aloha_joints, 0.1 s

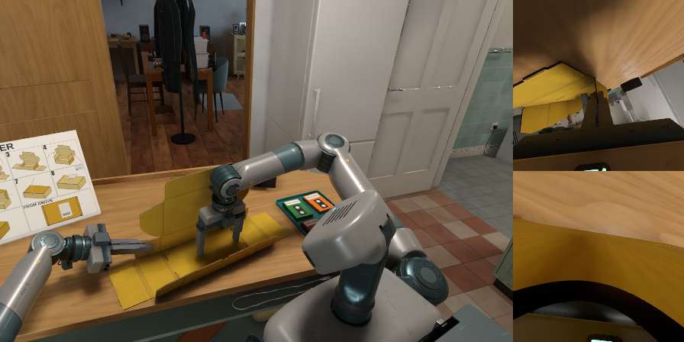R joints 110 16 -96 108 -82 83 -93, 547 17 917, 17 1 -98, 7 -100 0, 116. L joints 71 61 -64 95 -40 64 -81, 609 216 946, 3 -92 -38, 97 -7 25, 2. Torso joints 543. Base. Camera -177 358 1631, 73 -47 -49, -52 -85 5
[1.233, 1.059, -1.110, 1.660, -0.696, 1.117, -1.421, 0.02, 1.915, 0.273, -1.672, 1.877, -1.435, 1.455, -1.622, 0.90, 0.543, 0.000, 0.000, 0.000]

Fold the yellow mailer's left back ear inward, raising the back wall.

[1.208, 1.085, -1.059, 1.750, -0.804, 1.079, -1.648, 0.00, 1.901, 0.273, -1.685, 1.883, -1.454, 1.443, -1.616, 0.90, 0.542, 0.000, 0.000, -0.001]
